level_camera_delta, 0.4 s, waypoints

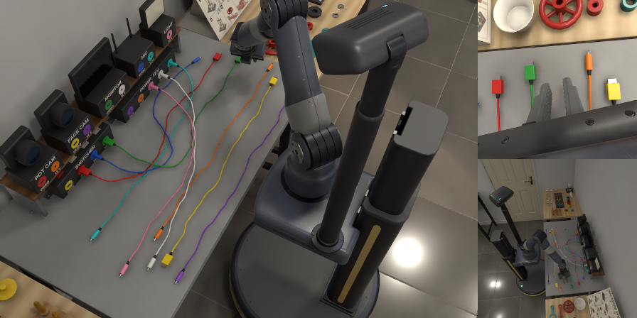R 41 1246 1268, 11 87 48, 97 1 -25, 20. Base. Camera 1320, 0 83 56, 100 0 0

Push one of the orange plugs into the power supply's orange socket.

R559513514500524499500 B500500500
